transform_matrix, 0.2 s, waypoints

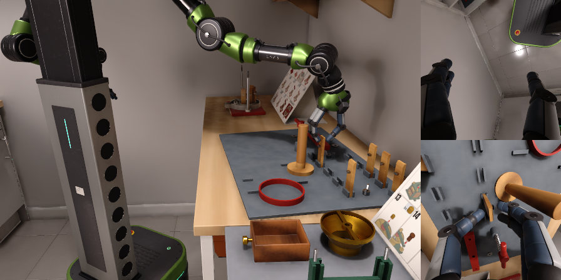R 106 -839 988, -12 17 -98, -57 79 21, 22, tips 0 -20 145, 12 19 147, -12 19 147. L 190 219 970, 30 0 -95, -95 0 -30, 126, tips 0 75 145, 12 -74 147, -12 -74 147. Base. Camera -847 -1007 1339, 80 48 -36, 50 -86 -4
right matrix: -0.812 -0.571 -0.120 0.106 -0.584 0.794 0.168 -0.839 0.000 0.207 -0.978 0.988; gripper: 0.022; thumb: 0.000 -0.020 0.145; index: 0.012 0.019 0.147; middle: -0.012 0.019 0.147
left matrix: -0.003 -0.954 0.299 0.190 -1.000 0.004 0.002 0.219 -0.003 -0.299 -0.954 0.970; gripper: 0.126; thumb: 0.000 0.075 0.145; index: 0.012 -0.074 0.147; middle: -0.012 -0.074 0.147
base: 0.000 0.000 0.000

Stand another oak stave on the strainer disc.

right matrix: -0.812 -0.571 -0.120 0.105 -0.584 0.795 0.165 -0.839 0.001 0.204 -0.979 0.981; gripper: 0.021; thumb: 0.000 -0.020 0.146
left matrix: -0.003 -0.954 0.299 0.190 -1.000 0.003 0.003 0.219 -0.004 -0.299 -0.954 0.970
